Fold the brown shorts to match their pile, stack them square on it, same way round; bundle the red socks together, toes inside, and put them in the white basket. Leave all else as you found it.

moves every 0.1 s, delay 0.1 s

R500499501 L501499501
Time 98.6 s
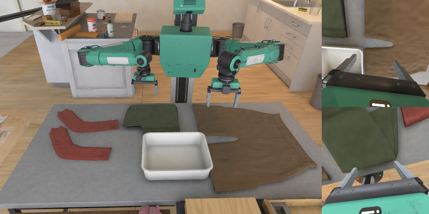C533 R477674548499600500400499507110e395632586 L568650484500600500600500492110e640607545

B502503502
R501499501 B508510506
B517521512
B525531518
B531539523
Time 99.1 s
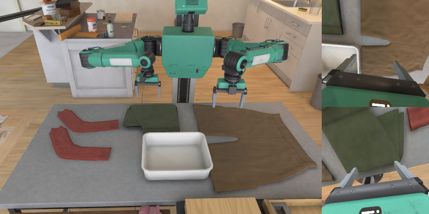C533 R485674542500600500400500505110e400632580 L577649481500600499600500495110e645607543

B535546526
B538550529
B539552530
L500499502 B539551530
B537548528
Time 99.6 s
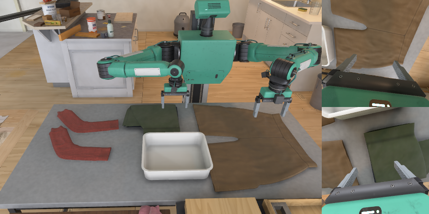C533 R522674516500600500400500495110e431632547 L620650464500600500600500505110e679607534

B533542525
B527535521
B520526516
B513516510
hold
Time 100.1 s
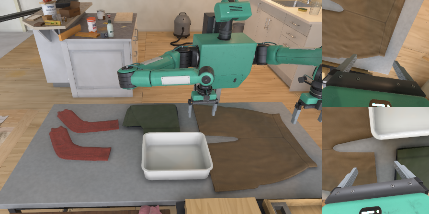C533 R551674499499600500401499487110e460632521 L653650455499600500599501513110e709607529

hold
hold
hold
hold
hold
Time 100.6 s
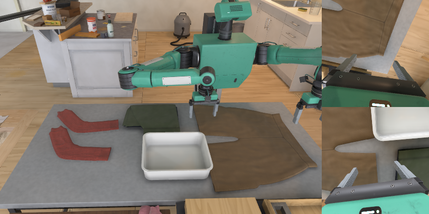C533 R551674498500600500401500487110e463632519 L653649455500600500599500513110e711607528

hold
hold
R502498498500502500500 L501500501500502500500
R505498494500504500494 L502503499500504500494
R507497489500507500500 L503505498500507500500
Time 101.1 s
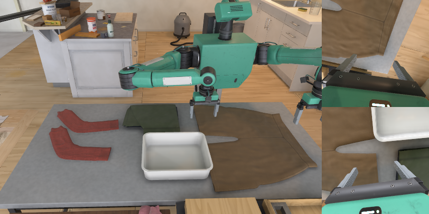C533 R552674497500600500401500489110e463632518 L654650455500600500599500511110e711607528

R508497485500509500493 L503506497500509500493
R509496481500512500500 L504507497500511500500
R510496477500514500492 L505510496500513500492
R511495473499516500500 L505512495500516500500
R511495469499517500492 L505513495500518500492
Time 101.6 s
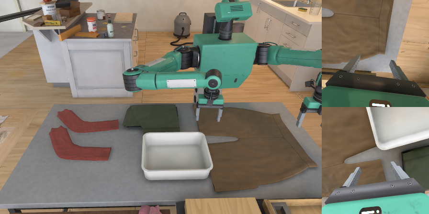C533 R556672487500600501400500509090e469631513 L655655452500600500600500491089e711610527

R509496467500517500500 L505513495499518500500
R508496467500518500492 L506514495500518500492e499507498
R507497467499519500500 L506513495500518500500
R506497466499518500492 L505513495500518500492
R505498466499518500500e517495490 L505514496500518500500
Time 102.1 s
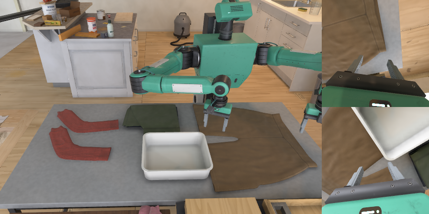C533 R561671471500600501407499538074e477630507 L658661449500600500593500462073e711614526

R505499466499518500492 L504515496500518500492
R504499466499518500500 L504514496499518500500
R503500466500518500492 L504514496500518500492
R502501466500518500500 L504514496500518500500
R501502466499518500492 L504515496500518500492
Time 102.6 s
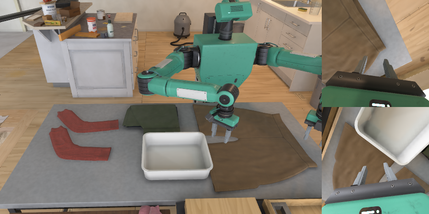C533 R563671450500600501427499569050e486629502 L661670446500600500573500431049e711619525

R501503466499519500500 L504515497500518500500e498508498
R501504466499519500500 L503515497500518500500e496507496
R500506467499518500500 L502514497499518500500e497507497
R499508467499518500500 L503516498500518500500
R498510467499518500500 L503516499500518500500
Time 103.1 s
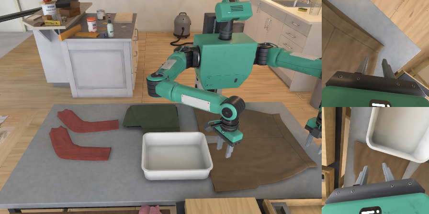C533 R563674432500600501454499589042e497629497 L662679444500600500546500411041e711623524

R498512468499518500500 L502515499500519500500
R498516471499518500500 L502515499500518500500
R498519474499518500500 L501515499500518500500
R497521479499516500500 L501514499500516500500
R497521485499514500500 L501512500500514500500
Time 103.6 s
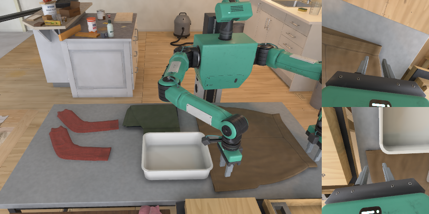C533 R562682416500600501486499599042e510632493 L663687442500600500514500401041e710628524

R497519491499510500500 L500510501499509500500
R498517495 L500507501499505500500
R498514498500501500500 L500506501
R499510500 L500504501
R499505501 L500502501
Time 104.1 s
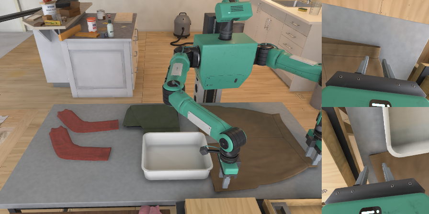C533 R561692411500600501498499600042e515636492 L663692442500600500502500400041e711631524

R499501502499500500500
hold
hold
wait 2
R500498502 L499498502
hold
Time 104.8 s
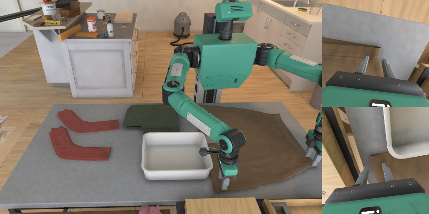C533 R560693411500600500498500600042e514637493 L664693442500600500502500400041e711632524

R500498502 L500498502
hold
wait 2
R499501501 L500502501
R499504501 L501504501e497502498
R499506501 L502507501e498502499
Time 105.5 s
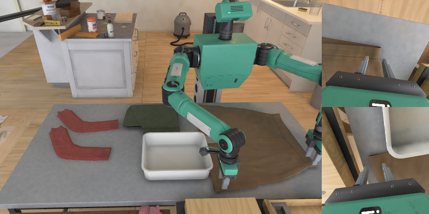C533 R560693412500600500498500600042e514637493 L664693443500600500502500400041e711632524

R499507501 L503508502
R498508500 L503509502
R498508500 L502508501
R499507500 L501506501
R499506501 L501505502501500500500
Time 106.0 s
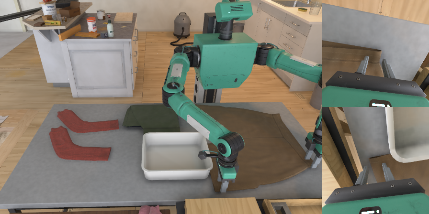C533 R560697411500600500498500600042e514639493 L665697443500600500502500400041e711633524

hold
hold
L500499501
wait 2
R500500501 L499500501
R500502501 L499502501
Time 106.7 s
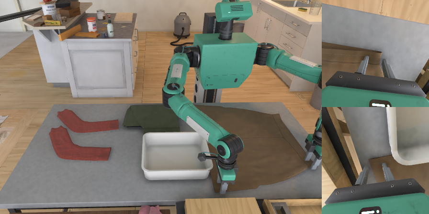C533 R560699411500600500498500600042e514640493 L665699443500600501502501400041e711634524

R500503502 L500503501
R500502502 L500503501
R500502501 L500502501
R500502501 L500502501
R500503501 L500503501
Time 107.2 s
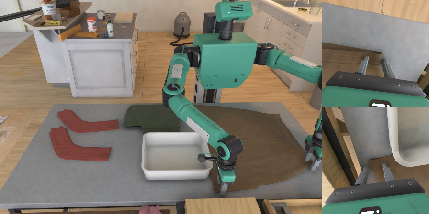C533 R560700411500600500498500600042e515641493 L665700443500600501502501400041e711635524

R500503501
R500503501 L500502501
R500503501500500500494 L500502501499500500495
R500503502 L500503502
R499503503500500500495 L500503502500500500494
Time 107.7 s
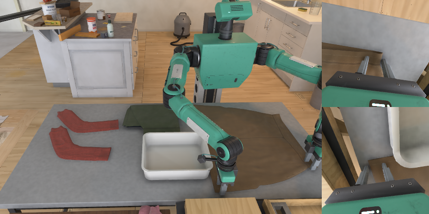C533 R560701411500600500498500600036e515641493 L665701443500600501502501400036e711635524

L500502503
R500503503500500500496 L500503502500500500497
L500503503
R499503503500500500496 L500502503499500500495
R499503503 L500502503
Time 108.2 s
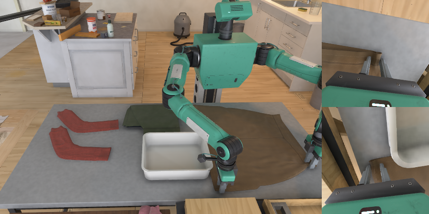C533 R560701412500600500498500600027e514641493 L665701444500600501502501400027e712635524

R499503504500501500495 L500503503500500500496
L500502504
R499503503500500500496 L500502503500500500496
R499503504 L501503503
R499503504500500500495 L501502503500500500496
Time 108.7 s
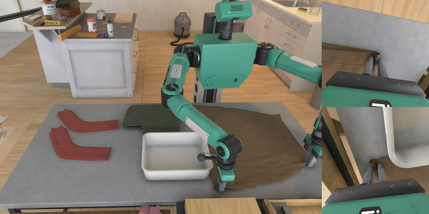C533 R560701413500600500498500600016e513641493 L665701445500600500502500400015e713635525

L501502504
R499503503500500500497 L501503504500500499497
R499503504
R499503504500500501497 L500503504500500500496
hold
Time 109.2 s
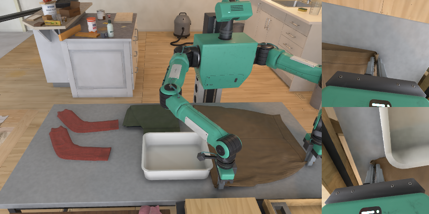C533 R560701414501600500498500600006e511642493 L665700446500600500502500400009e713635525

R499503503 L500502504
R499503504
L501503504
hold
R499502502
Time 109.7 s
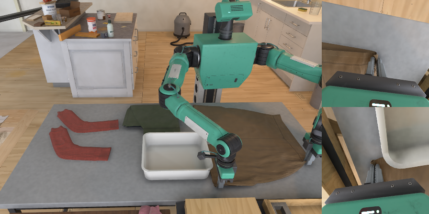C533 R560701415500600500498500600003e510641494 L665700447499600500502500400008e714635526

R499503502
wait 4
R498498502 L501500502501500499500
R498494503500500500500 L501497502500500498500
R499487504499500499500 L500494503
R500480506 L500489504499501499500
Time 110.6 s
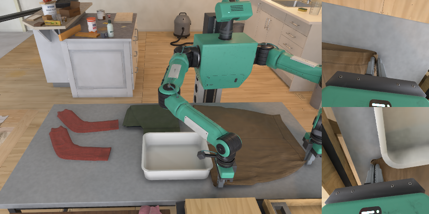C533 R560701415500600500498500600003e509641494 L665700447500600500502500400008e714635526

R499474508498500500500 L500485506498500500500
R499472510498500500500 L500484507498500500500
R499469514498500500500 L500483509498500500500
R499467516498500500500 L500481510497500500500
R499467519497500500500 L500481511497500500500
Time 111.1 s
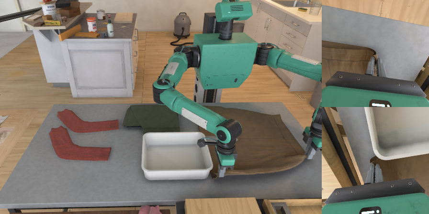C533 R559688420500600497498504600003e502635495 L665693450501600497502497400008e718632529

R499468520497500500500 L499482512498500500500
R499469521498500500500 L500482513498500500500
R500470522498500500500 L500482513497500500500
R499471523498500500500 L500484514497500500500
R499472524498500500500 L499485515498500500500e507490508
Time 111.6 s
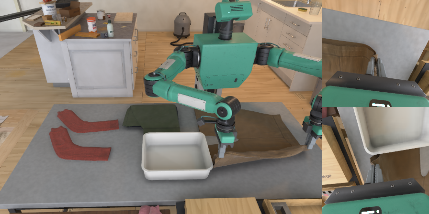C533 R559672430500600491498509600002e493628499 L665684456501600492502492400008e723628533

R499473525498500500500 L499484515498500500500e507491508
R499474526497500500500 L499484515497500500500
R499475527497500500500 L500485516497500500500
R499476527498500500500 L500486517498500500500
R499476528498500500500 L499486517498500500500
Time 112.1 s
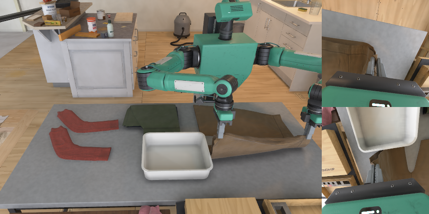C533 R559658443500599486498514599002e485623503 L665676463501599486502486401008e728624539

R499477529498500500500 L499487517497500499500
R499478531498500500500 L499487518497500499500
R499478532498500500500 L500488519498500500500
R499479532497500500500 L500489519498500500500
R499481533 L500489520498500500500
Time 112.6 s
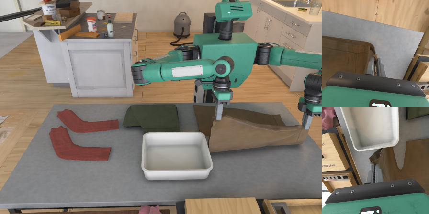C533 R558646458500598482498518598002e479618507 L664670472501598482502482402008e733622545

R498482535498500500500 L499489521497500500500e508494512
R499483535497500500500e489482512 L499490521497500500500
R499485534e488478514 L499491520498500500500
R499488532498500500500e492486510 L500493519498500500500
R499492527e493493507 L500495516
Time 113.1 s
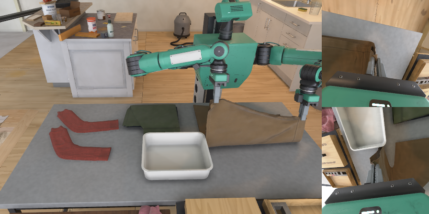C533 R558638474500597477498523597002e473610513 L664666482501597477502477403008e738620551

R499494522499500500500 L500497513499500500500
R499496517 L499497510
R499498513499500500500 L499498508499500500500
R499499508 L500499505
R500499504
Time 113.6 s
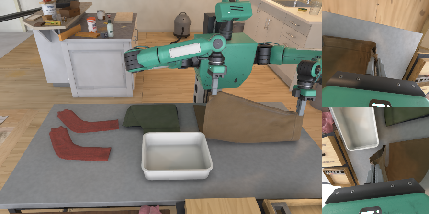C533 R558635486500597475498525597002e471608516 L664664489501597475502475403008e740619555

hold
hold
hold
hold
hold
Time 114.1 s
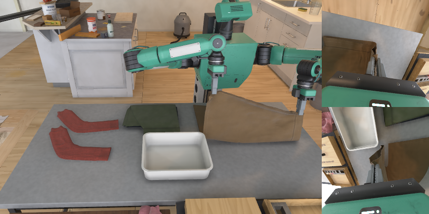C533 R558635487500597474498526597002e471608516 L664664489501597475502475403008e740620556

hold
hold
hold
hold
hold
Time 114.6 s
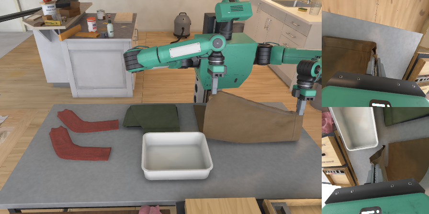C533 R558635487500597474498526597002e471608516 L664664489501597475502475403008e740620556

hold
hold
hold
hold
hold
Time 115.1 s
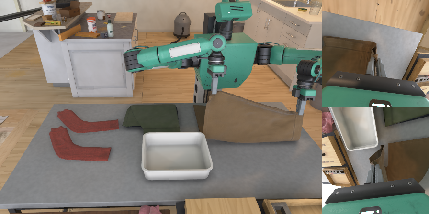C533 R558635487500597474498526597002e471608516 L664664489501597475502475403008e740620556

hold
hold
R500499500 L500499500 B499500500
R500499499 L500499499 B498501500
R499499498 L499499498 B497501499
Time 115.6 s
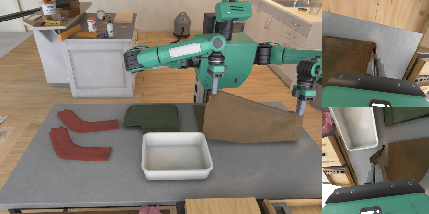C533 R558635487500597474498526597002e471608516 L664664489501597475502475403008e740620556

R499498497 L500499498 B496502499
R499499495 L500499497 B495502499
R500499495 L500499496 B494502499
R501499494 L500499495 B493502498
R500499493 L499499494500499499500 B493503498
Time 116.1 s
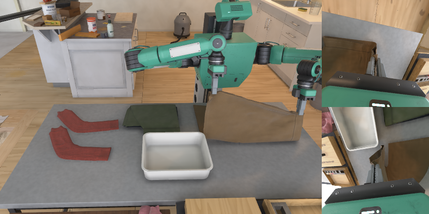C533 R558635487500597475498525597002e471608519 L664664489501597475501475403008e740620556

R499499492500499500500 L500499493 B492503498
R500499491 L500499492 B491503498
R500499491 L500499493 B490503497
R500499490 L500499493500499500500 B489504497
R499499489499499500500 L500499491 B489505497
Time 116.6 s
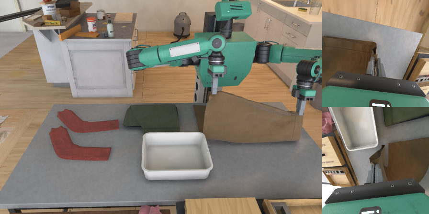C533 R558635487500597475498525597002e473609523 L664664489501597475501475403008e739619557

R500499488 L500499490 B488505497
R500499487 L500499489 B488505497
R500499486 L500499489500499500500 B487504497
R499498486500499500500 L500498489 B486505496
R499499486 L500499488e494497493 B485505496
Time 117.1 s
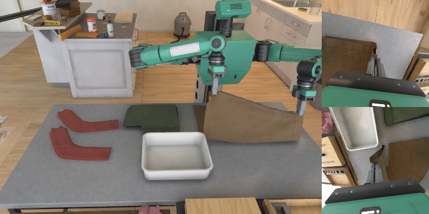C533 R558635486500597475498525597002e475610529 L664664489501597475502475403008e737620559

R500499486 L500499488499499500500 B485506496
R501498485499499500500 L500498488 B485506497
R500499484 L500499487500499500500 B485506496
R500499484 L500499486 B484505496
R500499483500499499500 L500499486500499500500 B484506496
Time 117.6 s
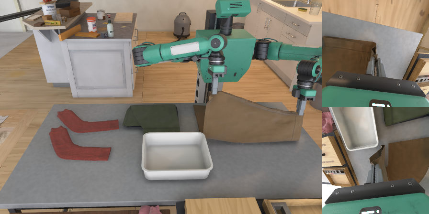C533 R558635486500597475498525597002e478610537 L664664489501597475502475403008e735619562

R500499483 L500498487 B483506496
R500498483499499500500 L501499487499499500500 B483506495
R500498484e508497495 L501499486 B483506496
R499499484 L499499486500499500500 B484506496
R500499483500499500500 L500499486 B484506496
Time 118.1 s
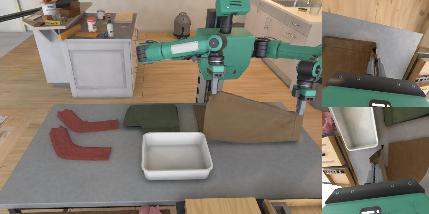C533 R558635487501597474498526597002e482610546 L664663489501597475501475403008e733619565

R500499482 L500500486500499500500 B483506496
R500499483 L500499486 B483507496
R500498484499499500500 L500498487499499500500 B483506495
R500498484 L500498487 B484506495
R499499484 L500499487500499500500 B484506496
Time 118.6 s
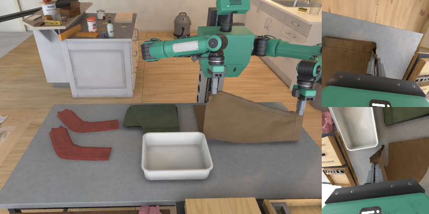C533 R558635487501597475498525597002e487610554 L664664489501597475502475403008e730619568

R500500484500499500500 L500499486 B485506496
R501499485 L501499487500499500500e490497493 B485505496
R500499485 L500499488 B485505497
R499499486499499500500 L499498489 B485506497
R500498487 L500499489500499499500 B486506496
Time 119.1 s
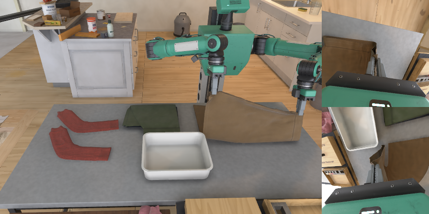C533 R558635486501597475498525597002e493610561 L664664489501597475502475403008e727619571

R501498487 L501499489 B487505496
R500499487 L501500490 B488504497
R499499488 L500499490499499500500 B488504497
R499499489500499500500 L499499491 B488504497
R500498490 L500498492 B489504497
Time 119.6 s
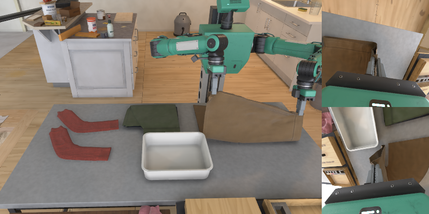C533 R558635487501597475499525597002e499610567 L664664489501597475502475403008e724619574

R500498491 L501498493 B490504498
R500499491 L500499493 B491504498
R500500492 L500500493500499500500 B492503498
R500499494499499500500 L500499495 B493502498
R499498494 L500498496 B493502498
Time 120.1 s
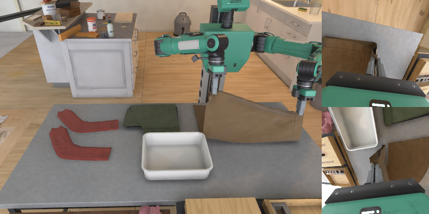C533 R558635487501597475499525597002e504610571 L664664489501597475502475403008e722620576

R499498495 L499498496 B494502498
R500498497 L500499497 B495502499
R501499497 L501499498 B496502499
L500500498
R500499499 B498501499
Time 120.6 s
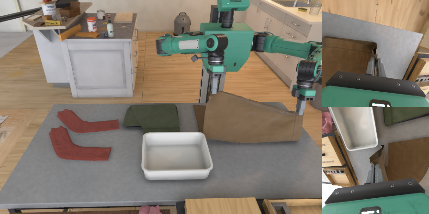C533 R558635487501597474498526597002e506610573 L664664489501597475501474403008e721620577

hold
L500498501
hold
hold
hold
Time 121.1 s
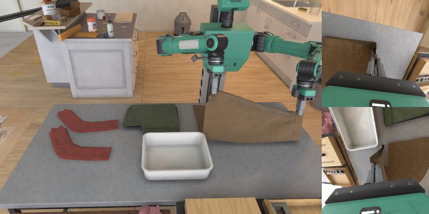C533 R558635487501597474498526597002e507610574 L664664489501597474501474403008e720620577

hold
hold
hold
hold
hold
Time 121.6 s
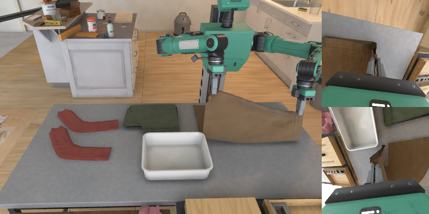C533 R558635487501597474498526597002e507610574 L664664489501597474501474403008e720620577

hold
hold
hold
hold
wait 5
R500499505 L500499503499499500500
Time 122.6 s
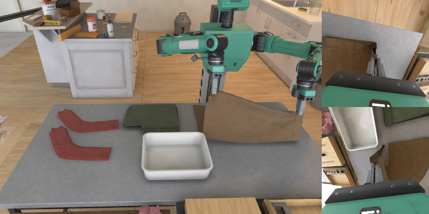C533 R558635487501597474498526597002e507610574 L664664489501597474501474403008e720620577

R500500509499499501500 L500499506499499501500
R499501514498499501500 L500500509498499501500
R499503517498500500500 L500501511498500500500
R499505520498500499500 L500502512498500500500
R500507523497500500500 L499503513497500500500
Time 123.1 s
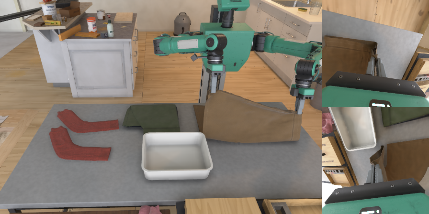C533 R558636492500596472498528596002e502611576 L664664492501596472502472404008e723620579

R499510526497500500500 L499505516497500500500
R499512528497500500500 L500506517497500500500
R499513529497500499500 L500506517496500500500
R499514529496500500500 L500507517496500500500
R499515528496500500500 L500508517496500500500
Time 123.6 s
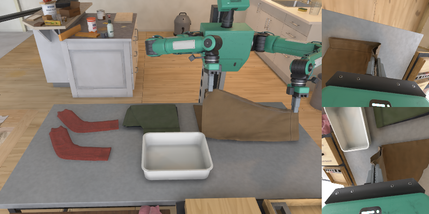C533 R558642505501594466498534594002e490615582 L664667500501594466502466406007e730622583

R499516527496500500500 L499508516496500500500
R499516526497500500500 L500508516496500499500e509501507
R499516526497500500500 L500508515496500499500
R499516525496500500500 L500507515496500500500
R499517524496500500500 L500508515496500500500
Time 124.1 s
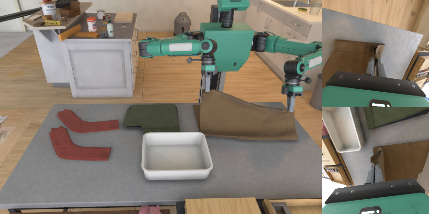C533 R557650517501592460498540592002e480620589 L663672507501592460502460408007e736623588

R499517523496500499500 L500509514496500500500
R499518522496500499500 L500510513496500500500
R499518522496500500500 L499509513497500500500
R500518522496500500500 L500509513497500500500
R500519521496500500500 L500509513496500500500
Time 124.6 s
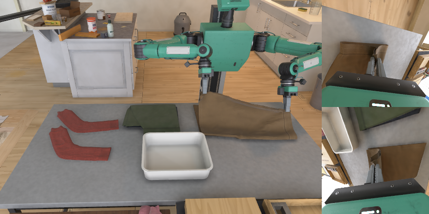C533 R557661530501588453498547588002e473625595 L663677515501588453502453412007e741626592

R499520521497500500500e492506509 L500510513496500500500
R499520521497500500500 L500510512496500500500
R499520520496500500500 L500510512496500500500
R499521520496500500500 L500510512496500500500
R499523520496500500500 L500512512496500499500e505505504
